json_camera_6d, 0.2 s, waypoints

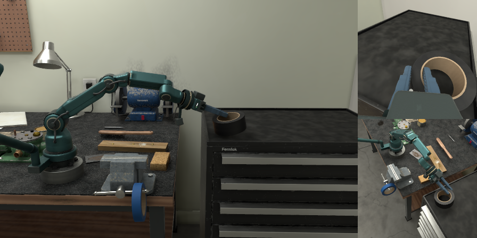R 160 -20 1139, 87 30 39, 31 27 -91, 22. Camera 511, 0 -96 -28
{"arm": {"position": [0.160, -0.020, 1.139], "rotation": [0.375, -0.916, -0.142, 0.311, 0.268, -0.912], "gripper": 0.022}}

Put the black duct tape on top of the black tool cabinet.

{"arm": {"position": [0.159, -0.015, 1.138], "rotation": [0.412, -0.903, -0.122, 0.298, 0.261, -0.918], "gripper": 0.000}}
